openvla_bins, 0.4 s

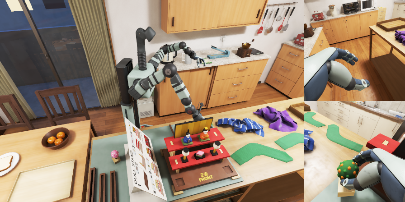R 406 181 1096, 53 46 71, 47 53 -70, 38, tips 13 12 105, 20 64 105, 5 61 106, -8 36 47. L 488 -346 1513, 27 96 0, -93 26 -27, 50, tips 13 -8 105, 20 -71 106, 6 -71 106, -8 -34 55. Base. Camera 942, -3 -79 -62

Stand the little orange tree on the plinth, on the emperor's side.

128 126 126 128 128 128 70 128 128 128 128 128 128 128 128 128 128 128 128 128 128 128 128 128 128 160 128 128 128 128 128 128 128 128 128 128 128 128 128 128 128
